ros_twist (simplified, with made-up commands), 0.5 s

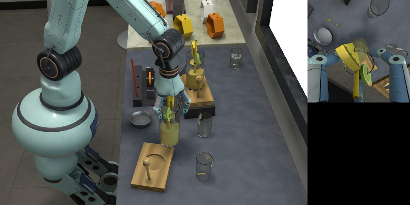R 355 -207 174, 0 1 -100, 29 -96 -1, 64, tips 0 -40 146, 35 20 146, -35 20 146. Base. Camera 306 -1176 997, 0 78 -63, 100 -3 -4

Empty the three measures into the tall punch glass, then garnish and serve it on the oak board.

twist: {linear: {x: -0.017, y: -0.032, z: 0.000}, angular: {x: 0.00, y: 0.00, z: 0.01}}
gripper: {position: 0.049}
thumb: {thumb_x: 0.000, thumb_y: 0.000, thumb_z: 0.000}
index: {index_x: 0.000, index_y: 0.000, index_z: 0.000}
middle: {middle_x: 0.000, middle_y: 0.000, middle_z: 0.000}
cmd_vel: {linear: {x: 0.000, y: 0.000}, angular: {z: 0.000}}
